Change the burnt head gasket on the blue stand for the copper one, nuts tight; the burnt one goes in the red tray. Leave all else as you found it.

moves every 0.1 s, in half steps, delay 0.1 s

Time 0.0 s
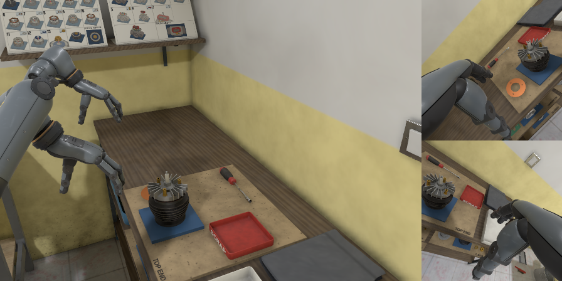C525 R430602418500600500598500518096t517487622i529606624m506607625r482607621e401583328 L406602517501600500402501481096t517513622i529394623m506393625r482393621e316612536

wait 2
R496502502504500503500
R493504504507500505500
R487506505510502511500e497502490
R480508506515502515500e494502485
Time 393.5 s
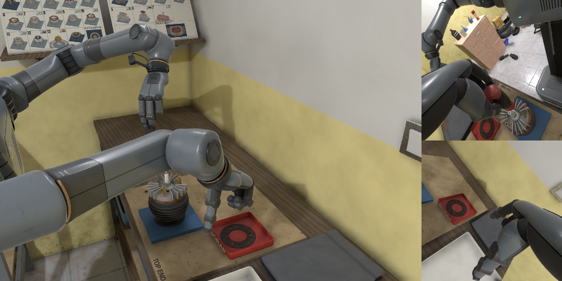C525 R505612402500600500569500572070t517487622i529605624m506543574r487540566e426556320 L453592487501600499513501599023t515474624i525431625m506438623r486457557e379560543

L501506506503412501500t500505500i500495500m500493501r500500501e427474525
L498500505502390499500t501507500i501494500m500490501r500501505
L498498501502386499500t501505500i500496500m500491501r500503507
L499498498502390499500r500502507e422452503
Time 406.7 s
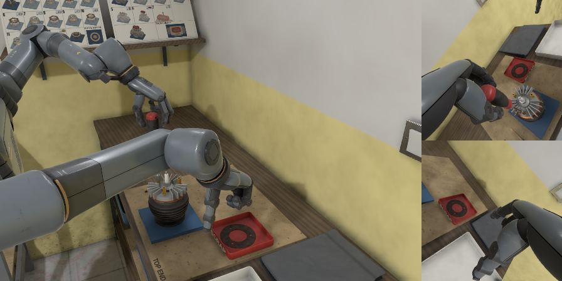C525 R505611402500600500569500573070t517487622i529605624m506543574r487540566e426556320 L454594488499600500400499496040t517481623i526425624m506425624r487459566e357544544

L501500497502380499500
L502498499503378501500e592450431
L502498499503380501500
L500500500503380501500t500496500i500503500m500503500e579458413
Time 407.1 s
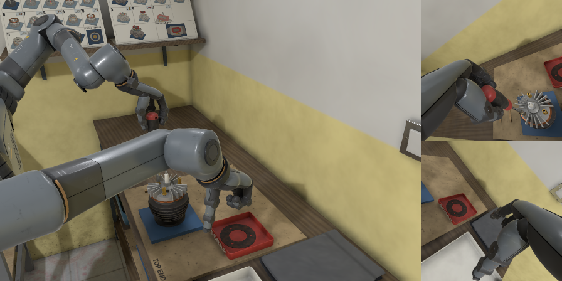C525 R505611402500600500569500573070t517487622i529605624m506543574r487540566e426556320 L454594488500600499440499420040t517481623i526425624m506425624r487460566e374535533

L497502499502380504500t500491500i499508500m500509500e558438388
L497498499504394503500t500499500i500499500m500500501e536430379
L499494498503440501500t500495499i500502500m500502499r500500499e514452420
L499496498500496500500t501490497i500504499m500503498r500500497
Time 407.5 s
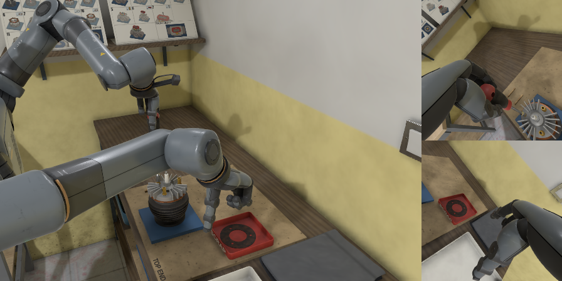C525 R505611402500600500569500573070t517487622i529605624m506543574r487540566e426556320 L454594488500600500521500402030t516477624i526429624m506430625r487460567e386523512

L497500504498558501500t502484497i499508499m500508498e466488522
L497502506500600500500i499508499r500500497
L496500505500616500500r500500497
L497502499498620501500t501488497i499510498m500505498r500500497
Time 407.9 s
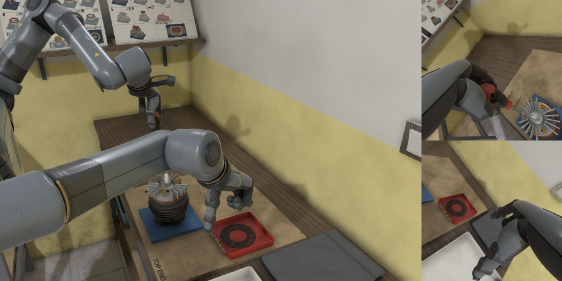C525 R505611402500600500569500573070t517487622i529605624m506543574r487540566e426556320 L454594488500600500489500401025t517472623i526429625m506432624r487459563e380520514

L499502498498622501500r500500497
L500502500498622501500r500500497
L501502502497618499500
L498502501499614498500t501487497i499509498r500499498e431548550
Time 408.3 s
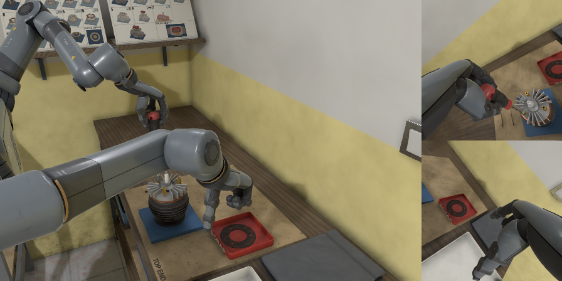C525 R505611402500600500569500573070t517487622i529605624m506543574r487540566e426556320 L454594488499600500416499446025t517473623i526429625m506433623r487459559e363528532

L498502501499604498500
L500502500498594501500
L503502501498590501500r500499499
L503502501498592501500e518550525
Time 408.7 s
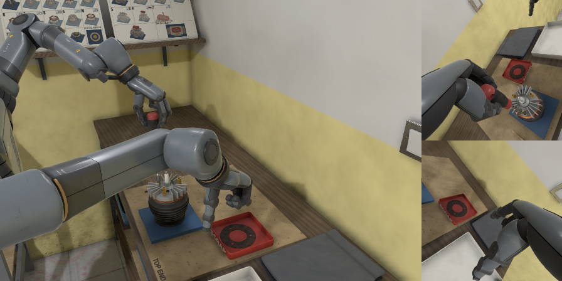C525 R504611402500600500569500573070t517487622i529605624m506543574r487540566e426556320 L453594488500600501402499521025t516473623i526430624m506433623r487458558e353536541

L503502501498594501500e539572531
L501502502498602501500e563584526
L499502503498614501500t502489497i499507499m500504499
L500502500498620501500t501495499i500503500m500502500
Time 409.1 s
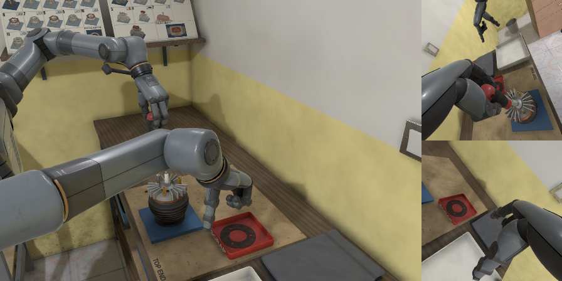C525 R505611402500600500569500573070t517487622i529605624m506543574r487540566e426556320 L454594488500600501439499580025t516473623i526430624m506433623r486458557e361549546

L501502497498618501500t500501500i500499500m500499500e603534473
L501502497499580503500m500499500
L499502498499528503500t500501500i500498500m500498500
L496502502501466502500t500502500i500498500m500497500
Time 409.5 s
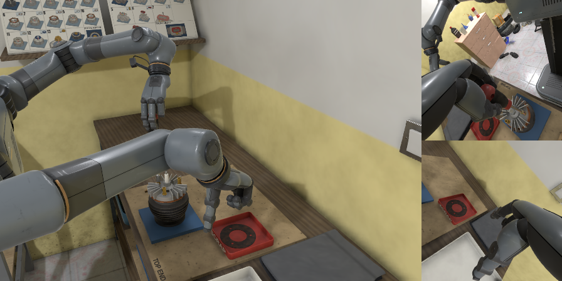C525 R505611402500600500569500573070t517487622i529605624m506543574r487540566e426556320 L454594488501600500512499599028t516475623i526428625m506432624r486458557e379557542

L495500503500414500500t500505500i500496500m500495500r500500501e427478525
L496498502500390500500t500506500r500501505
L498498501500386500500i500499500m500497501r500502506e409456512
L501498497501390497500m500498501r500502506e419436493
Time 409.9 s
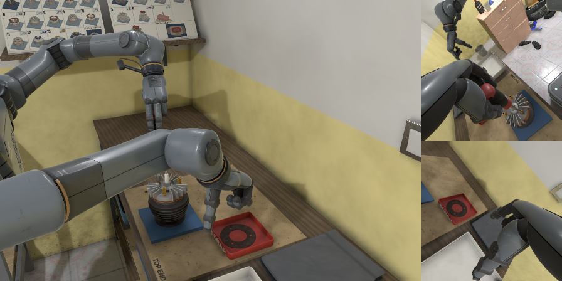C525 R505611403500600500569500573070t517487622i529605624m506543574r487540566e426556320 L454594488499600501463499593037t516479623i526425625m506427624r487458558e367554546

L501498497501400497500r500501505e437438483
L501498497499406498500
L500500500499408498500r500500502
L498500501501406497500
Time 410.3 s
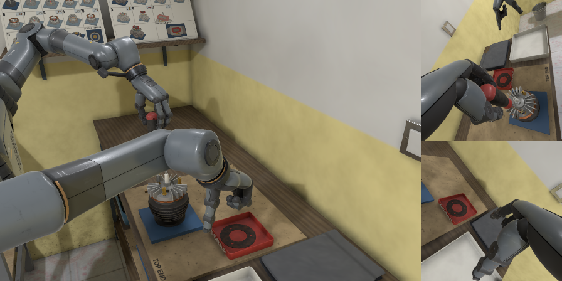C525 R505611402500600500569500573070t517487622i529605624m506543574r487540566e426556320 L454594488499600501409499542039t516481623i526425625m506425625r487460566e354543544

L500500500502400499500e530468480
L502498499502390499500
L503498496502384499500
L503500496502380499500e587454438
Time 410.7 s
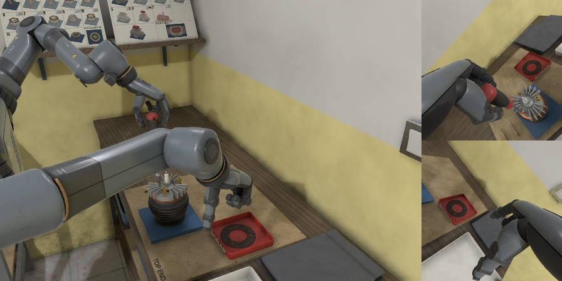C525 R505611403500600500569500573070t517487622i529605624m506543574r487540566e426556320 L453594488499600500405499469040t516481623i526425625m506425625r487460566e360537539

L502500499502380499500
L500498500503380501500e590464421
L498498501503380501500t500495500i499505500m500506500e582472416
L499498498503380501500t500489500i499511500m500511500e572480417
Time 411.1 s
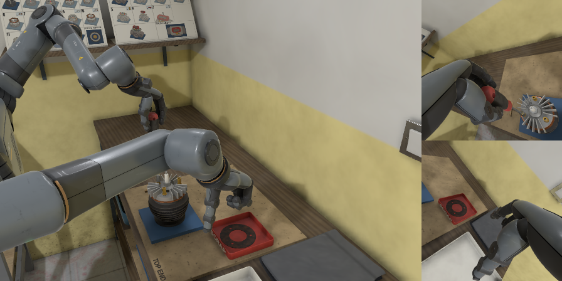C525 R505611402500600500569500573070t517487622i529605624m506543574r487540566e426556320 L454594488501600499465499406040t516481623i526425625m506425625r487460566e378528525

L498500496501406502500t501496500i500502500m500501500
L499500498501456502500t500501500i500501500m500501500
L498500501499516503500t501500500i500502500m500501500
L497500504499574503500t501493499i499506499m500506499r500500499e462496536
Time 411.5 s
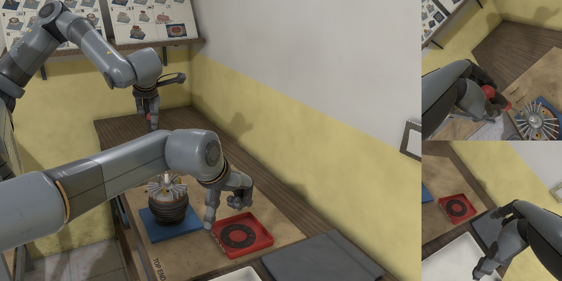C525 R505612402500600500569500573070t517487622i529605624m506543574r487540566e426556320 L454594488501600501528500404029t517476623i526430625m506430625r487460566e389526513

L496500502498608501500t501487497i499508498m500508497r500500497
L496500500500618500500t499500500i500501500m500501500r500500501
L497500499499620498500t500495499i500503499m500503499r500500501e414526577
L500500500497620499500t501489498i500506499m500505499r500499498
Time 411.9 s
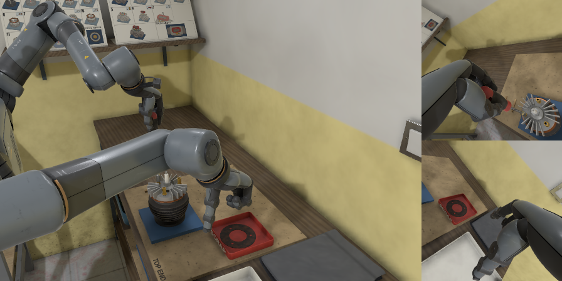C525 R505611402500600500569500573070t517487622i529605624m506543574r487540566e426556320 L454594488500600500461500408024t517475623i525433624m506434624r487460565e378527525

L500500500498622501500t501484496i499508498m500507497r500500497e409544568
L498500501498622501500r500500497
L498500501499614498500t501484496m500508497r500500497
L500500500499604498500t501485496
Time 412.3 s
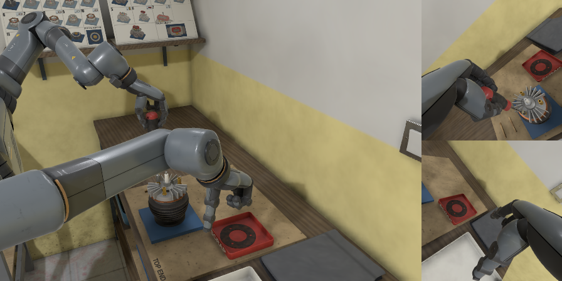C525 R505611402500600500569500573070t517487622i529605624m506543574r487540566e426556320 L454594488499600500404499473023t517474623i525434624m506434624r487460563e359536539

L503500501497596499500r500500497e478520514
L503500501498592501500e500526513
L502500499498590501500r500499497e522548520
L502500499498592501500e548570522
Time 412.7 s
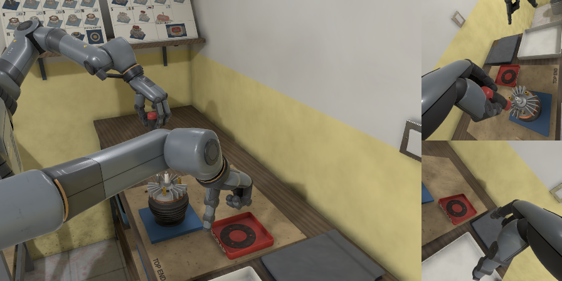C525 R505611402500600500569500573070t517487622i529605624m506543574r487540566e426556320 L454594488500600501410499545023t517474623i525434624m506434624r487460560e354542544

L501500502498602501500
L499500503496612502500r500499499
L499500498498618501500
L501500497498608501500
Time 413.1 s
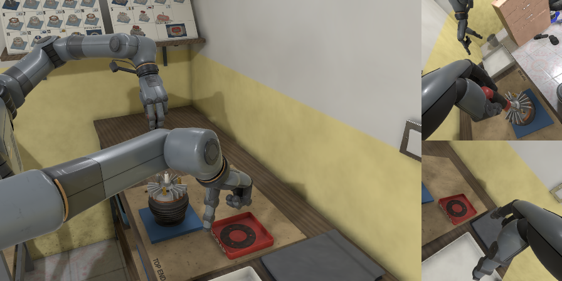C525 R505611403500600500569500573070t517487622i529605624m506543574r487540566e426556320 L454594488501600501465499594023t517474623i525434624m506434624r487458557e367555546

L501500497499566503500
L501498497499524503500
hold
L496500502
